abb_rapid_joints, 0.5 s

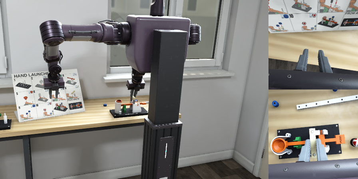R joints 78 12 -115 109 -72 -44 9, 376 -15 129, 41 -1 -91, -1 -100 0, 13. L joints 80 110 -111 115 -38 -11 -88, 341 499 172, 37 3 -93, 7 -100 0, 23. Torso joints 829. Base. Camera -1234 597 709, 89 -34 -30, -34 -94 5
T_ROB_R: MoveAbsJ [77.7,11.7,-114.6,109.0,-72.0,-44.0,9.0], vmax, fine, tool0;
T_ROB_R: g_MoveTo 12.6;
T_ROB_L: MoveAbsJ [80.1,110.1,-111.2,114.9,-38.3,-10.9,-88.0], vmax, fine, tool0;
T_ROB_L: g_MoveTo 22.7;
Set_torso [828.8];
Set_base [0.0,0.0,0.0];

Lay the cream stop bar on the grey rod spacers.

T_ROB_R: MoveAbsJ [76.9,11.8,-115.4,108.0,-70.2,-44.7,7.5], vmax, fine, tool0;
T_ROB_R: g_MoveTo 0.4;
T_ROB_L: MoveAbsJ [80.1,110.1,-111.1,114.9,-38.3,-10.9,-88.0], vmax, fine, tool0;
